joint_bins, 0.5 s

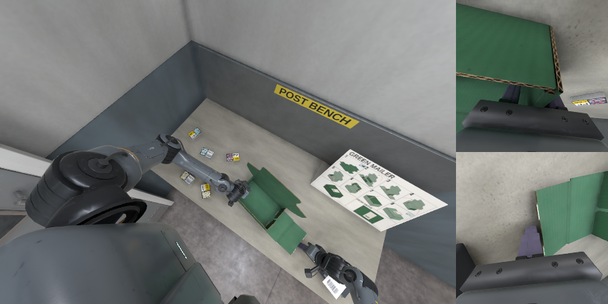R joints 39 46 -83 67 -44 2 98, 403 -305 17, -1 34 -94, -5 94 34, 0. L joints 26 31 -85 88 -2 -59 90, 393 112 29, 46 2 -89, -5 100 0, 41. Torso joints 632. Base. Camera 199 45 942, 26 30 -92, 76 -65 0

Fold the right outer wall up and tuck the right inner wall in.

129 139 136 158 122 130 141 0 128 128 128 128 128 128 128 110 128 128 128 128
